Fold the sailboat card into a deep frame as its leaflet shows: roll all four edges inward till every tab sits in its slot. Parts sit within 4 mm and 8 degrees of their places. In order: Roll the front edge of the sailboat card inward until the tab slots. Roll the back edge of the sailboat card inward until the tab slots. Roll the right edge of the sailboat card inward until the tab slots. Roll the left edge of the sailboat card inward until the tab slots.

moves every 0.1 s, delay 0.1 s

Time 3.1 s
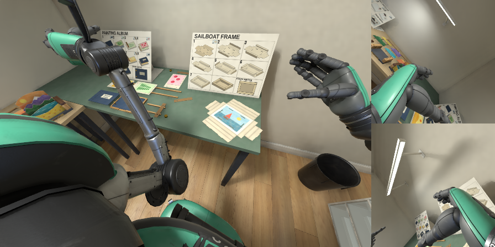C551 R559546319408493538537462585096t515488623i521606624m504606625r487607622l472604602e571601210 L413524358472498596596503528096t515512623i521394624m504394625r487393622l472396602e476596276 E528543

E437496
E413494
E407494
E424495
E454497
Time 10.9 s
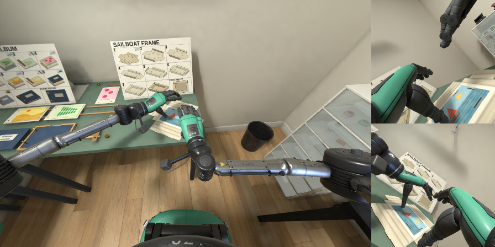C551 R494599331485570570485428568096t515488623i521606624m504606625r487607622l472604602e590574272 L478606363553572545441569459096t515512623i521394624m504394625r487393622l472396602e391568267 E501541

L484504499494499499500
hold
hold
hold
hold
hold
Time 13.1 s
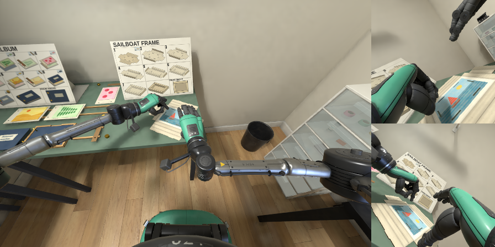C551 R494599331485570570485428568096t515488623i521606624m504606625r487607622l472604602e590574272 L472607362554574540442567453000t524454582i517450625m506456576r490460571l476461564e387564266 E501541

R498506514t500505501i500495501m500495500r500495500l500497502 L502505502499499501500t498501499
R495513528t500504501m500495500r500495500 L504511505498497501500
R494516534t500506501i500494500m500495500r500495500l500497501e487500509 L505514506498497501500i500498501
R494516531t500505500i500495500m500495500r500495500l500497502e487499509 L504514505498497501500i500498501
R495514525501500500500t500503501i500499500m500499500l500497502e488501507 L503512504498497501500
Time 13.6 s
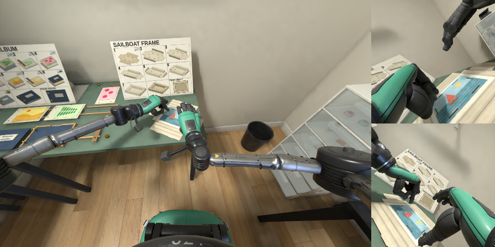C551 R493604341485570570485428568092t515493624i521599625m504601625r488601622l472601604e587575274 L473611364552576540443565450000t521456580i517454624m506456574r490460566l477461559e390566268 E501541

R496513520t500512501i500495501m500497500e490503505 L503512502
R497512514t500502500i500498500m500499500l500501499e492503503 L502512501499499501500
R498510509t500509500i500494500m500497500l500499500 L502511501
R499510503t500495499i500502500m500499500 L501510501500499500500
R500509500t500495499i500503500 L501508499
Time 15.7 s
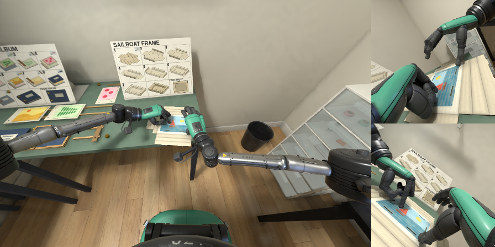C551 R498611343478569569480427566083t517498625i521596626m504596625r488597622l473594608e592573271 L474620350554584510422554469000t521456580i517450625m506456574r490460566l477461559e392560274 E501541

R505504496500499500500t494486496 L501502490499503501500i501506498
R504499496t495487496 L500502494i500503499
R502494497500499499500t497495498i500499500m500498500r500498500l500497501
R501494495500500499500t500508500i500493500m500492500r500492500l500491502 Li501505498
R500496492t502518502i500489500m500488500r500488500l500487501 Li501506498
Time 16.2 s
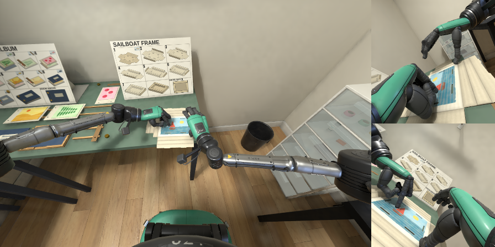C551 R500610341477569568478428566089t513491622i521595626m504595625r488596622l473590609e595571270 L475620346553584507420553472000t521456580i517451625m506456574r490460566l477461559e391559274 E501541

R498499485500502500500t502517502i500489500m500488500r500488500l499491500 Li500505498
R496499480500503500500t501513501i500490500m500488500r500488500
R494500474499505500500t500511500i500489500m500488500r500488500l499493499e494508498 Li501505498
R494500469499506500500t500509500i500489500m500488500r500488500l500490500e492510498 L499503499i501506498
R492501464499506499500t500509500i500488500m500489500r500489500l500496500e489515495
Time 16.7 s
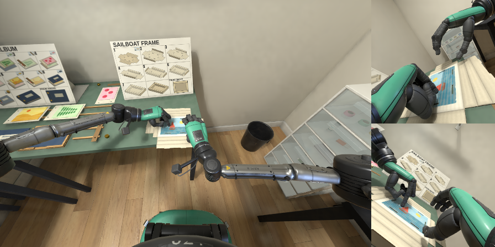C551 R498610330481570569483429568046t515515625i521577626m504575625r488576622l472575609e595574268 L475620346553584507420553472000t521456580i517451625m506456574r490460566l477461559e391559274 E501541

R491502459499507499500t500510500i500494500m500495500r500495500l500496500e485520493 Li501507498
R490501454499509500500t500502500i500497500m500499500r500496500e480524492 Li501506498
R490502452498509500500t501507498i500494498m500497499e476526490
R493502467499506499500t500502500i500497500m500498500 Li500503499
Rt500506499i500497499
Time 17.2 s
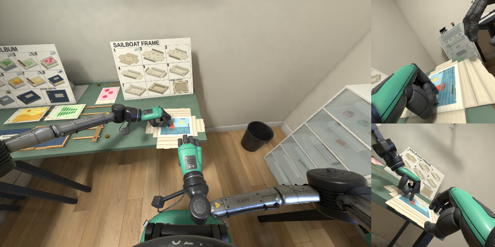C551 R493611307491572569492430571026t515526624i521566625m504567625r488567622l472569609e586585264 L475620347554584507420553472000t521456580i517453624m506456574r490460566l477461559e391559274 E501541

R499500499t501513497i500494499m500497499
R500500501t500501500i500499500m500499500
Ri500503501m500501500
Rt499493502
Li500502499
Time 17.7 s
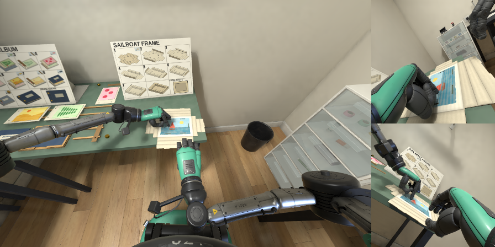C551 R493611306492571570492430571021t515529624i521565625m504566625r488567622l472569609e584587264 L475620346553584507420553472000t521456580i517453624m506456574r490460566l477461559e391559274 E501541

R500501501
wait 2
Li500502499
hold
R498505502500501501500 L499500499
R494515505502503501500 L499496500
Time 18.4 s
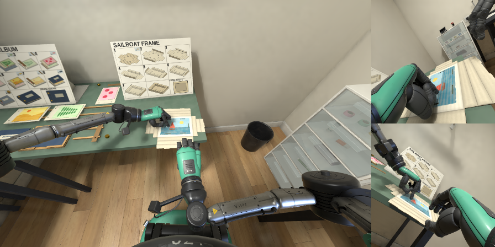C551 R493611306492571570492430571024t515527624i521566625m504567625r488567622l472569609e584587264 L475620346553584507420553472000t521456580i517454624m506456574r490460566l477461559e391559274 E501541

R492522508503504500500 L502493497497501501500
R492522509503504500500 L507494490491503502500
R493518510503504500500e484506502 L513497481485507504500
R494513510502503500500 L519499473479511506500
R496508512 L520499472478512507500
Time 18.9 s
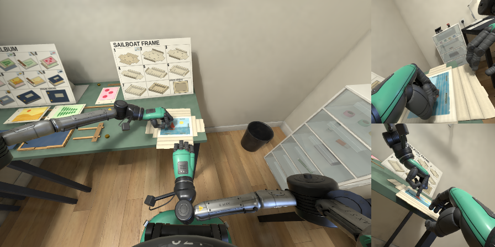C551 R490621311497567574497426567024t515527624i521567625m504567625r488567622l472569609e577591263 L479618340550586489416545470000t521456580i518456623m506456574r490460566l477461559e392555276 E501541

R498504515 L517499476482510507500
R499501516 L511500484488507505500
R499500514 L505503493494504502500
R500500509501500500500t500506500i500495500m500495500r500495500l500494500 L502505498
L500507500
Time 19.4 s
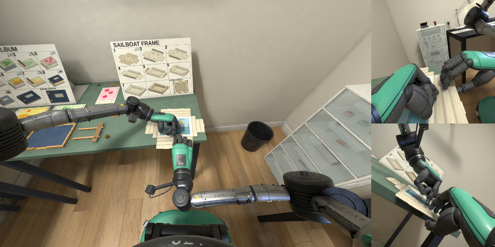C551 R489623319498567574498426567024t515527624i521566625m504567625r488567622l472569609e574591265 L485619330539584462409530473000t521456580i518456623m506456574r490460566l477461559e399552284 E501541

R500500499i500494500m500495500r500495500l501494500 L500508500
R500500497501500500500t500505500i500494500m500495500r500495500l501494500 L500508499
R500500498i500494500m500495500r500495500l500494500 L499509499i500498501
R500500499t500502500i500494500m500495500r500495500l500494500
R500500499t500499500i500494500m500495500r500495500l500494500 Li499497501
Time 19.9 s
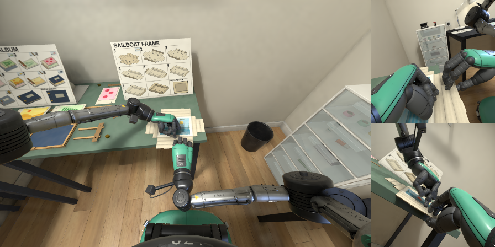C550 R489623319498566575498425566008t515535625i521557626m504558625r488558622l472558609e574591265 L485620330540584462409531473000t521456580i518456623m506456574r490460566l477461559e400553284 E501541

R500500498i500499499m500498500r500495500 Li499496502
R500499499501500500500t501512496i500494497m500498498r500495500
R500498500502500501500t503525491i499489495m500496497 Li499494502
R500496501503500501500t504532485i499485493m500493496 Li499495502
R500495501503500500500t503526487r501493497
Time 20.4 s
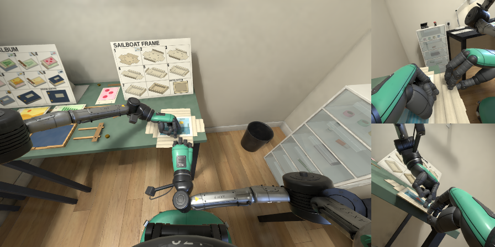C550 R489622318497564577498423564000t515540623i521554625m504555624r487553623l472553609e574591265 L485620330540584462409531473000t521456580i518455623m506456574r490460566l477461559e400553284 E501541

R500493503498500500500t503524488i499484493r501491496l500499500 Li498494502
R500492506487500500500t503523489m501494497e505494507 Li498492503
R500490510475500499500e506490510 Li498491503
R500490514464500498500t503525488i495487494m500496498e504489512 Li498490503
R500491515462500498500e499489514
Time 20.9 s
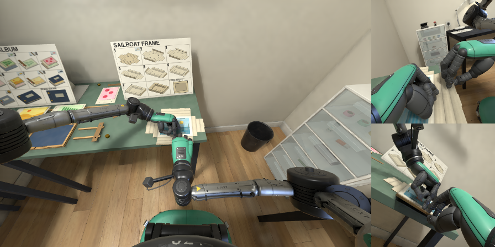C550 R489619320498581559498441581000t516540623i525551624m505552623r487551622l472552609e576589267 L485620330540584462409531473000t521456580i518455624m506456574r490460566l477461559e399553284 E501541

R500494513467499499500e495491514
R500496509477499500500e495494510 L501508499i498491503
R500499505489500500500 L501504500i498490503
R500500502499501500500 L501500500
R500501499503501500500 L501496501i498490503
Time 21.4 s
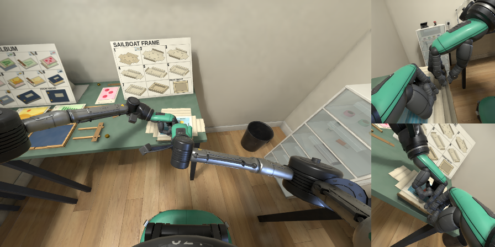C551 R489617322499598521497479598000t515540623i522552625m504552623r487551622l472552609e574585272 L485620330539584462409531473000t521456580i517451625m506456574r490460566l477461559e399553284 E501541

R500502497507500500500 L498493505502499499500i499494501
R501503495512500500500 L492494513508496497500i501505499
R501503495512500500500 L486498521514494495500i501507498
R500502497507500500500 L480501529520492493500
R500501499i497485493m501497499r502494497 L479502531522492493500
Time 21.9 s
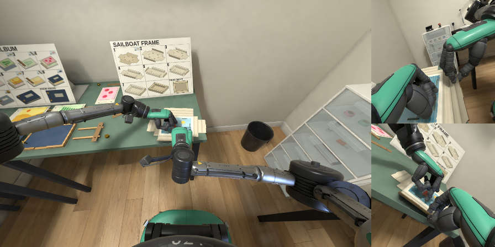C551 R489617321499593537497463593000t515540623i522553625m504552623r487550622l472552609e576587270 L481618337546586477412539472000t521456580i517450625m506456574r490460566l477461559e396553282 E501541

L482503526519494494500i500501500
L488504517513496496500
L495506507506498498500
L500508502
L501511500
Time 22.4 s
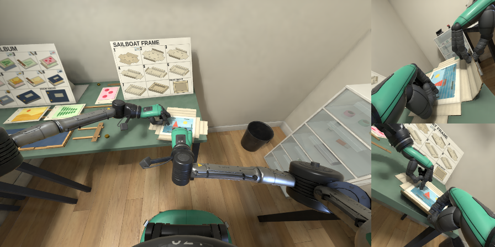C551 R489617321499593538497462593000t515540623i518553625m504552623r488549621l472552609e576587269 L474620348553585503418552476000t521456580i517452625m506456574r490460566l477461559e393559276 E501541

L500512499500500500500
L500513499
hold
hold
R501500506481505500500e490497508
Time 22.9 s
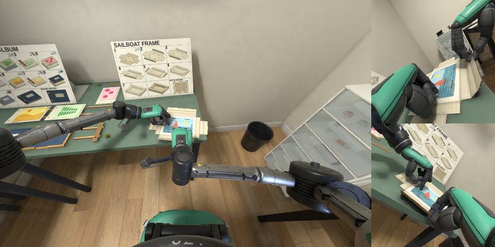C550 R489617321499593538497462592000t515541623i518553625m504552623r488549621l472552609e576587270 L474620349555584504419554477000t521456580i517452625m506456574r490460566l477461559e394560277 E501541

R501500512463508500500e479495515
R501499513458508501500
R501501512460507502500
R501502511464505502500e477493514 Li500501500
R501503510468503502500e484484519
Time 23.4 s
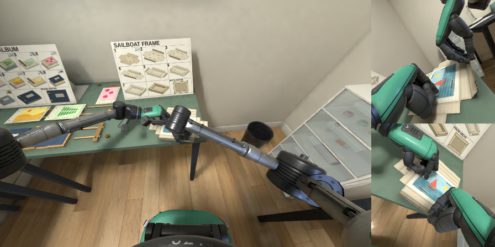C550 R489617323497597477509523597000t515540623i518552624m504552623r488550622l472552609e566585276 L474620349555584504419554477000t521456580i517452625m506456574r490460566l477461559e394560277 E501541

R501504509472502502500e490478521
R501504509474501503500e491476520
R501505508476500503500i502487494e490477517 Li500502499
R501505507479500502500e488479515
R501504506484501501500e488484511
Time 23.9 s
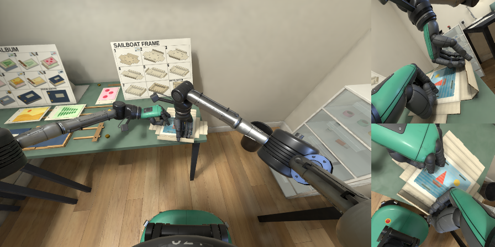C550 R489618325492574433508567574000t515539623i521551624m504552623r488551622l472552609e559575286 L474620349555584504419554477000t521456580i517451625m506456574r490460566l477461559e394560277 E501541

R500503507489501501500t502525488i498489495r500494496e490489508 L501513499i500500501
R500502508e493491506
R500500509499500500500e496492505 Li500501500
R501498511t502526488i498490496e496493504 Li500503499
R501498512i498490495e495494504
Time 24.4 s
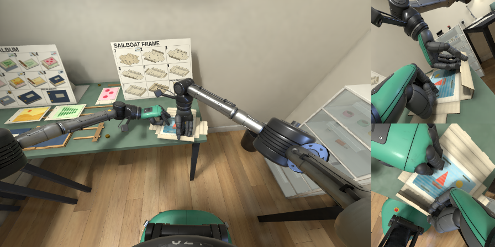C550 R490617328491564424507577563000t515539623i522551624m505552623r487550621l472552609e555568290 L474621349555584504419554477000t521456580i517451625m506456574r490460566l477461559e394560277 E501541

R501497511r502494497
R501497510i498489495
R501496509t503525489 Li501503499
R501496509
R501497509t503524489m500496498
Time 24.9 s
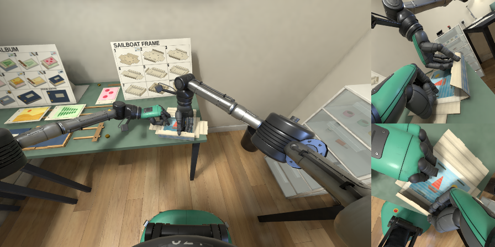C550 R490615331491564424507577564000t515541623i521552625m504553624r488552621l472552609e553565292 L474620349555584504419554477000t521456580i517452625m506456574r490460566l477461559e394560277 E501541

R501497509i499487494
R500497509
R500498508t502518493i499490496m500497499r501494497
R500499506t501506498i499497499m500499500r500498499 Li500504499
Rt500499500i500501500m500501500r500501500
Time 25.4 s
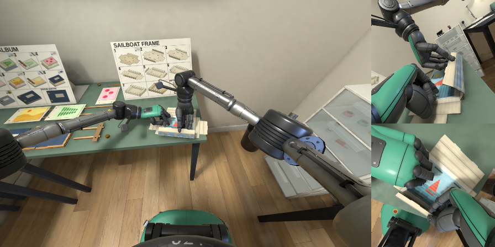C550 R490614334491564424507577564000t515540623i521552625m504553624r488552621l472552609e551563293 L474620349555584504419554477000t521456580i518452625m506456574r490460566l477461559e394560277 E501541

Rt500499500i500501500r500501500l500502500
Rt500499500i500502500m500502500r500502500l500503500 Li500502499
Rt500499499i500503500m500503500r500503500l500504500
Rt500496499i500507500m500506500r500507500l500506500
Rt500495500m500506501r500508500l500509500 Li500501500
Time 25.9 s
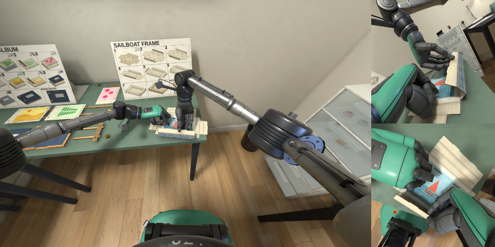C550 R490613335491564424507577564004t515536624i521555625m504556624r488555622l472556609e551563293 L474620349555584504419554477000t521456580i517453624m506456574r490460566l477461559e394560277 E501541

Rt501495500i500505500l500506500
Rt501497501l500505500
Rt500500501 Li500502499
R501499502503500499500m500501500
R501497502508500499500t500502500
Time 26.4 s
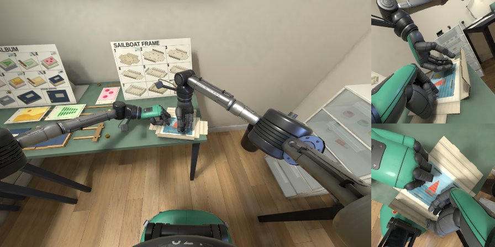C550 R490613335491565424507576564016t515530625i521561625m504561625r488562622l472564609e551563293 L474620349555584504419554477000t521456580i517452624m506456574r490460566l477461559e394560277 E501541

R500495501513500499500 Li500501500
R500494500517500498500
R500493498523500497500
R499492494528500497500 Li500502499
R499492490534500497500
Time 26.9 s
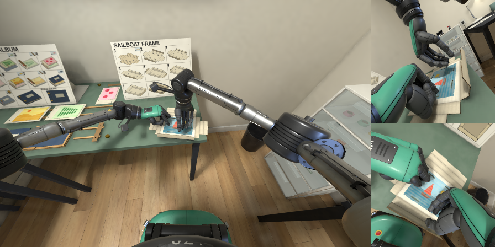C550 R491611335494586450510550586015t515532624i521561625m504562625r488562622l472565609e561565291 L474620349555584504419554477000t521456580i517452625m506456574r490460566l477461559e394560277 E501541

R498494487538500496500e525501494 Li500502499
R497496484539500496500e517501495 Li499500500
R497498483538500496500e508504496
R497500482535500496500e500507497
R497503481532500496500e494508498 Li500501499
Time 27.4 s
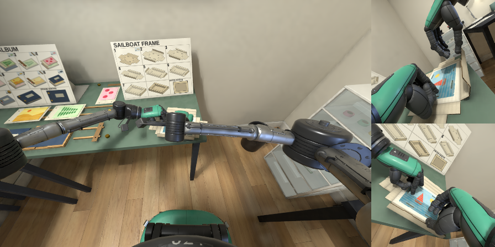C550 R490608329502598518512482598015t515532624i521561625m504562625r488562622l472565609e572566288 L474620349555584504419554477000t521456580i517452625m506456574r490460566l477461559e394560277 E501541

R497505480530500497500e488509498
R498506479529500497500e484510498 Li500501499
R498507480525501497500e482511498 Li499500500
R497507484521501497500e483515495 Li499499500
R498510488516500498500e488520490 Li499499500
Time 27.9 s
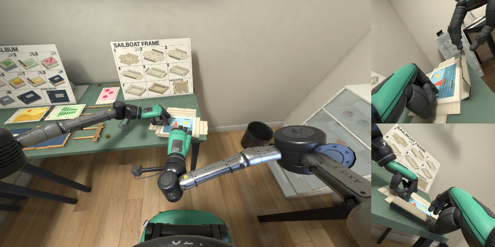C550 R489609320507575565509434575015t515532624i521561625m504562625r488562622l472565609e566571287 L474620349554584504419554477000t521456580i517452624m506456574r490460566l477461559e394560277 E501541

R499514491512500498500e493522486 Li499499500
R500518494509501499500e495522484
R500520495506501499500e497520484
R499514497e499512490 Li499498500
Li499497500
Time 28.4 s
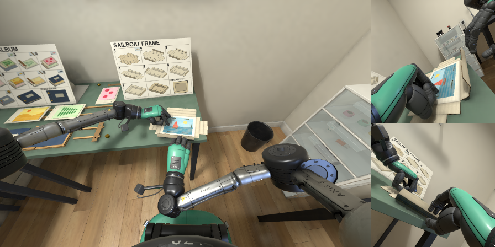C550 R488617315509562578507421561015t515532624i521561625m504562625r488562622l472565609e562582280 L474620349554584504419554477000t521456580i517452624m506456574r490460566l477461559e394560277 E501541

R500501502
Li499496500
hold
Li499496501
R500501502 Li499495501
R501501503
Li499495501
R500501502 Li499495501
Li499494501
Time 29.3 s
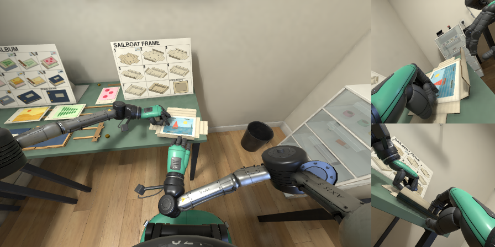C550 R488617316509562578507421561015t515532624i521561625m504562625r488562622l472565609e562583279 L474621349554584504419554477000t521456580i517451625m506456574r490460566l477461559e394560277 E501541

hold
R500501502502500500500i500501500
R501502503505500500500e500504496
R501503505507499499500e500506494 Li498494501
R501503507507499499500e501506495
R501502509506500499500e501505496 Li498494501
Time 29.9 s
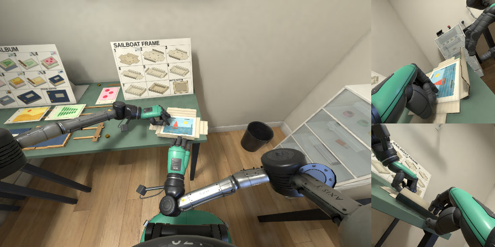C550 R488618317509555583506417555015t515532624i521562625m504562625r488562622l472565609e562584278 L474621349554584504419554477000t521456580i517450625m506456574r490460566l477461559e394560277 E501541

R502502511504500500500e501504496 Li498493501
R502501514504500500500e503503495
R502501517504500500500e504505494
R503501519i500500501e504506493
R503501520501500499500e505506493
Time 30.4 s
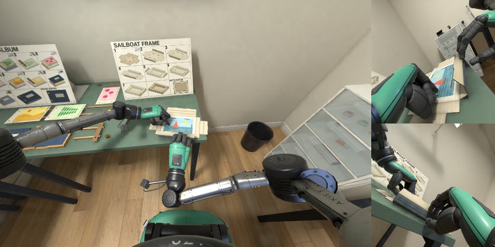C550 R489617324509548587506412548015t515532624i521562625m504562625r488562622l472565609e563587275 L474621349554584504419554477000t521456580i517450625m506456574r490460566l477461559e394560277 E501541

R502501517m500501501e504505493
R502500512e504504494
R502499509498500501500e504502497
R501499508496500501500t500501500
R501499507493500501500m500499500
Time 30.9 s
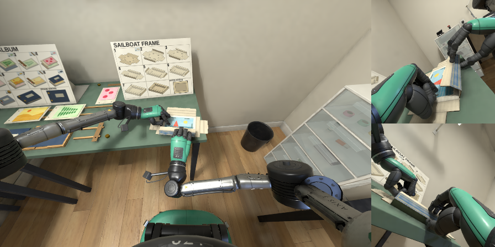C550 R490617329510549587506413549017t515531625i521562626m504563626r488562622l472565609e565589272 L474621349554584504419554477000t521456580i517448626m506456574r490460566l477461559e394560277 E501541

R501499507488500501500
R501500507484500502500 Li499496500
R501500508481500502500t501502499i500500499
R501500509478500502500e507494504
R501501509477500503500t501503499i500499499m500498499e506493506 Li499497500
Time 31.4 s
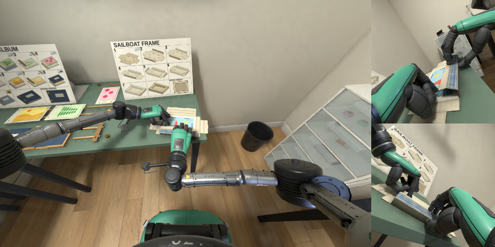C550 R490617332508571570508429570017t515531624i521563625m504563626r488562622l472565609e568588272 L474621349554584504419554477000t521456580i517448626m506456574r490460566l477461559e394560277 E501541

R501501509479499503500 Li499497500
R500502508483499502500m500497499r500496500l500496500 Li499497500
R500501506488500501500t501506499i500497500m500496499r500495500l500495500 Li499497500
Li499497500
R500502501r500498499 Li499497500
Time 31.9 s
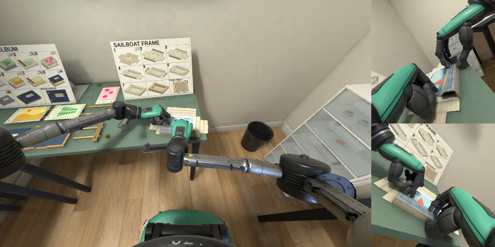C550 R490617334505589545510455589016t515531624i521562625m504563626r488560622l472561609e570585274 L474621349554584504419554477000t521456580i517449625m506456574r490460566l477461559e394560277 E501541

R500502499r500498499 Li499497500
R500501499t501507498i500498499l500498500
Rt500506498m500495498
Rt500504500i500499500m500496499
Rt500502500i500501500 Li499498500
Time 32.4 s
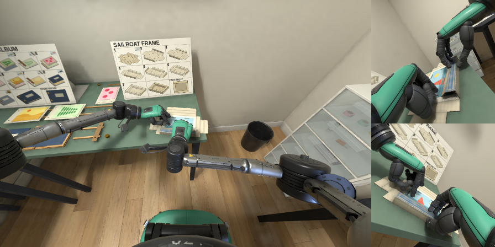C551 R490617333505589545510454588013t515533624i521560625m504563626r488558621l472558609e570585274 L474620349554584504419554477000t521456580i517449625m506456574r490460566l477461559e394560277 E501541

Rt500501500
Ri500501500r500501500 L501507499
R502501503499499500500t500500499m500497499 L500501500
R502501504 L500497500
R503501503500499500500t500501500 L500494500
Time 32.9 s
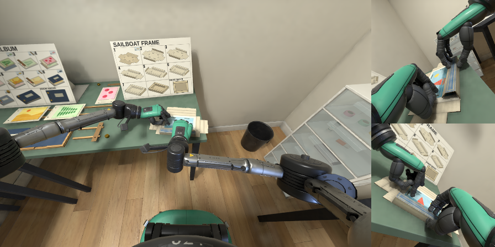C551 R490617333505589545509455589015t515532624i521561625m504562626r488559621l472558609e570585274 L474620349554584503418553477000t521456580i517450625m506456574r490460566l477461559e394560277 E501541

R502501501500499500500 L504494500496501501500i499497500
Rt500505499i500498500m500497499 L511497499489504503500i500499500
Rt500504499i500499500 L521500499481507506500i500501500
Rt500503499 L529501499474510509500
R501501501t500501500 L531501499473511510500
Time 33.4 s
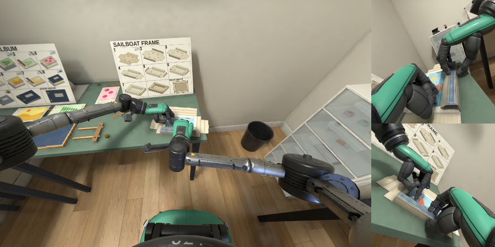C551 R491617333504589545508455589014t515532624i521561625m504562626r488559621l472558609e572585274 L482619347546585476412540473000t521456580i517452625m506456574r490460566l477461559e405556286 E501541

Ri500501500 L526501499477510509500
Rm500498499 L517501497485507506500
R500501500t500501500r500501500 L508500495
L501500492
L498500491
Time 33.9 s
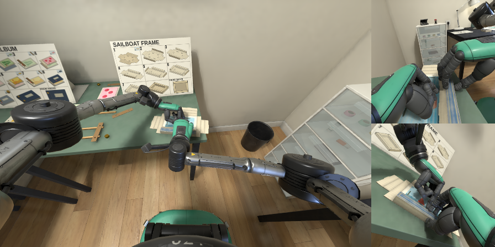C551 R491617333504589545508455589015t515532624i521561625m504563626r488559621l472558609e571585274 L489619344535580452407526475000t521456580i517452625m506456574r490460566l477461559e421556293 E501541

L498501492
Rt500501500 L500501493
Rr500501500 L500501494i500502499
L500500494
R501501502499500500500 L500499494
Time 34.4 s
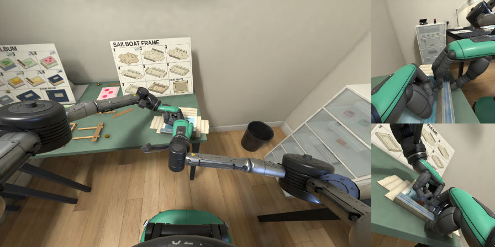C551 R491617333504589545508455589016t515529625i521562625m504560625r488560621l472558609e571585274 L489619341535581452407526475000t521456580i517450625m506456574r490460566l477461559e416555292 E501541

R501501503498500500500 L500499496
R501501503 L500500497i501503499
Li501504499
hold
Rt500505499
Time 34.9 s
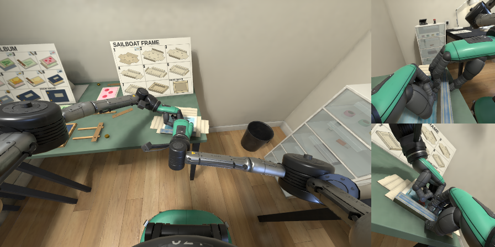C551 R491617333504590543508457590019t515527625i521561625m504561625r488561621l472558609e571585274 L489619340535581452407526475000t521456580i517450625m506456574r490460566l477461559e415555291 E501541

L501500498i501505498
hold
Li501505498
Li500503499
R501500504 Li500502499
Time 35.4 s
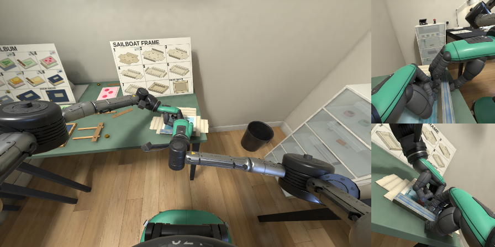C551 R491617333504590543508457590019t515527625i521561625m504561625r488561621l472558609e571585274 L489619340535581452407526475000t521456580i517451625m506456574r490460566l477461559e415555291 E501541

R501500504501500500500 Li500503499
R501500504 L500500497
Li500502499
L501500496i501504498
L501501495i501504499
